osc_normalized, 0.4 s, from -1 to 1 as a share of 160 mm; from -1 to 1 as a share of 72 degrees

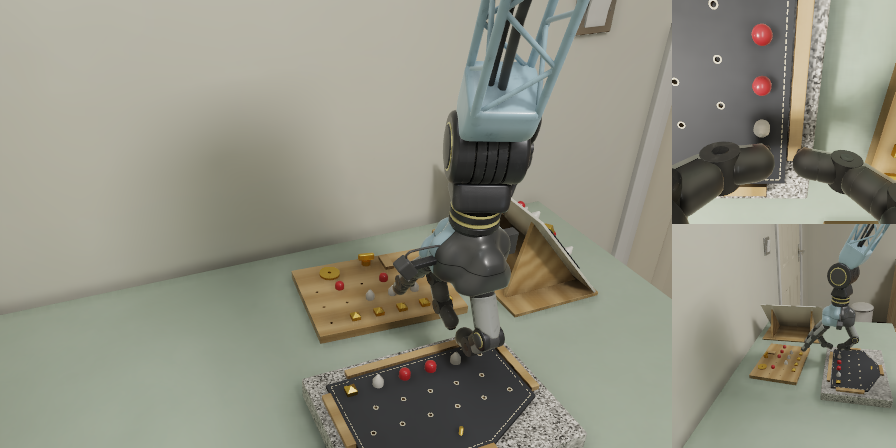R 658 -236 70, 5 -2 -100, 97 -24 5, 13, tips 0 -19 158, 30 112 167, 0 17 160, -30 109 169. Camera 204 274 640, 71 -49 -52, -57 -82 0

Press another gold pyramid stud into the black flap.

[0.450, -0.377, 0.023, 0.002, -0.009, -0.031, 0.83, 0.000, 0.000, 0.000, 0.000, 0.033, -0.029, 0.000, 0.000, 0.000, 0.000, 0.067, -0.052]
